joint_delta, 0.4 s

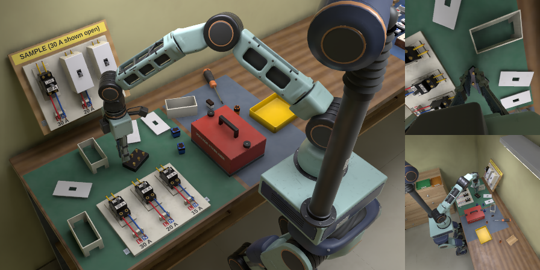R joints -20 56 30 76 -31 56 -26, 504 369 862, 0 0 -100, 99 -14 0, 13. Torso joints 365. Base. Camera -398 763 1920, 55 -44 -71, -62 -79 1

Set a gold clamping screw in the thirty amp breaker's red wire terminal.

R496517492498495484502500 B500500500
